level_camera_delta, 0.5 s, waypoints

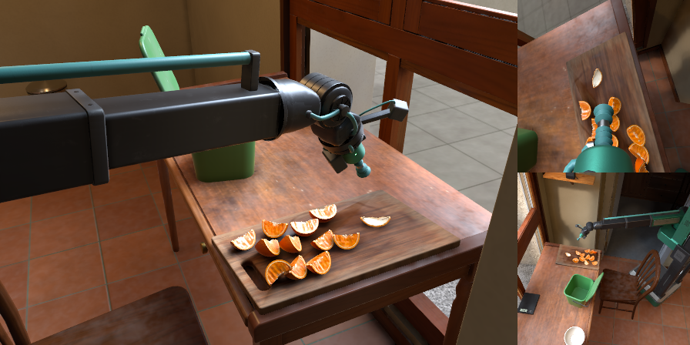R 167 403 676, 44 83 35, 36 19 -91, 40. Camera 612, -2 51 86, 100 4 0

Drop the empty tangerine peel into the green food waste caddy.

R528614569493500507500
